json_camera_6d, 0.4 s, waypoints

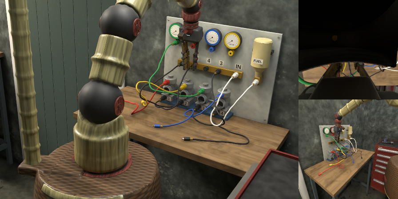R 183 -154 1720, 4 86 50, 85 24 -47, 26. Base. Camera 746, 3 -92 -39
{"arm": {"position": [0.183, -0.154, 1.720], "rotation": [0.522, -0.448, 0.725, 0.852, 0.235, -0.468], "gripper": 0.026}, "base": [0.000, 0.000, 0.000]}

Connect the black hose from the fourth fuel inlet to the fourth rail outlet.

{"arm": {"position": [0.179, -0.168, 1.685], "rotation": [0.476, -0.457, 0.751, 0.878, 0.210, -0.429], "gripper": 0.026}, "base": [0.000, 0.000, 0.000]}
